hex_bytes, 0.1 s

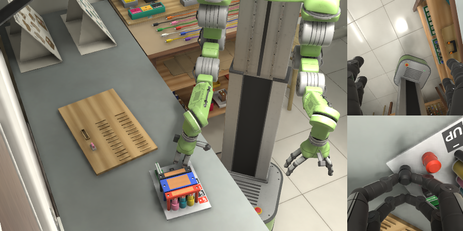R 14 1372 1161, -21 97 6, -21 2 -98, 12, tips 18 -14 145, 18 15 145, -18 5 142, -18 -5 143. L 468 1254 1017, 0 100 0, -100 0 0, 126, tips 18 74 147, 18 -74 147, -18 -74 147, -18 74 147. Base. Camera 1415, -1 70 72, 100 1 0

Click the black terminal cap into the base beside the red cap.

800800800800800800E318007C58118008488168008348138007C8818800800800800800800000800800800800800800800800800800800800800800800
